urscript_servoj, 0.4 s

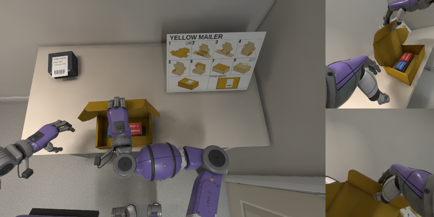R joints 97 30 -75 129 -8 -90 81, 555 -1 1061, 73 13 -67, 68 0 73, 18, tips 15 30 124, 21 64 126, 4 63 126, -12 64 122. L joints 67 76 -35 125 82 -53 15, 467 216 961, 4 -21 -98, -86 50 -14, 70, tips 15 -4 124, 21 -89 125, 4 -89 126, -12 -90 121. Torso joints 388. Base. Camera 316 -150 1721, 32 -3 -95, -6 -100 1
servoj([1.6934, 0.5200, -1.3101, 2.2530, -0.1367, -1.5770, 1.4098]) # right
rq_move(207) # right
set_thumb([0.015, 0.030, 0.124]) # right
set_index([0.021, 0.064, 0.126]) # right
set_middle([0.004, 0.063, 0.126]) # right
set_ring([-0.012, 0.064, 0.122]) # right
servoj([1.1662, 1.3327, -0.6057, 2.1741, 1.4265, -0.9233, 0.2609]) # left
rq_move(70) # left
set_thumb([0.015, -0.004, 0.124]) # left
set_index([0.021, -0.089, 0.125]) # left
set_middle([0.004, -0.089, 0.126]) # left
set_ring([-0.012, -0.090, 0.121]) # left
set_torso([0.388])
set_base([0.000, 0.000, 0.0000])

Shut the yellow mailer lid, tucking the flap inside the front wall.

servoj([1.7439, 0.5182, -1.2663, 2.3802, -0.0624, -1.7154, 1.3735]) # right
set_index([0.022, 0.064, 0.126]) # right
servoj([1.1679, 1.3311, -0.6056, 2.1725, 1.4270, -0.9253, 0.2602]) # left
set_ring([-0.012, -0.089, 0.121]) # left
